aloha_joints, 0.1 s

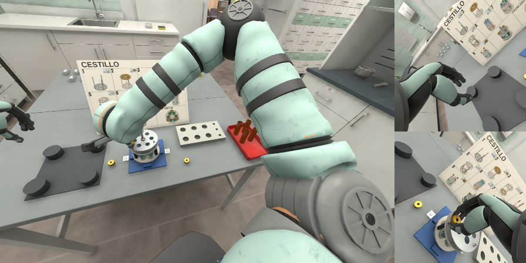R joints 124 46 -112 117 90 -79 140, 493 -78 115, 1 0 -100, 97 -24 1, 15, tips 11 26 104, 20 53 105, 5 54 105. L joints 120 63 -104 98 103 -54 60, 587 136 202, 0 0 -100, -94 34 0, 28, tips 13 -19 105, 20 -59 106, 5 -60 106. Torso joints 221. Base. Camera 141 -52 496, 52 -47 -71, -60 -79 9
[2.087, 1.092, -1.812, 1.709, 1.806, -0.945, 1.043, 0.34, 0.013, -0.019, 0.105, 0.020, -0.059, 0.106, 0.005, -0.060, 0.106, 2.163, 0.804, -1.958, 2.048, 1.563, -1.374, 2.444, 0.19, 0.011, 0.026, 0.104, 0.020, 0.053, 0.105, 0.005, 0.054, 0.105, 0.221, 0.000, 0.000, 0.000]

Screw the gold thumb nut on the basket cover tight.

[2.086, 1.093, -1.812, 1.709, 1.806, -0.944, 1.042, 0.34, 0.013, -0.019, 0.105, 0.020, -0.059, 0.106, 0.005, -0.060, 0.105, 2.164, 0.801, -1.958, 2.046, 1.566, -1.374, 2.440, 0.01, 0.013, 0.032, 0.102, 0.019, 0.051, 0.104, 0.005, 0.051, 0.103, 0.221, 0.000, 0.000, 0.000]
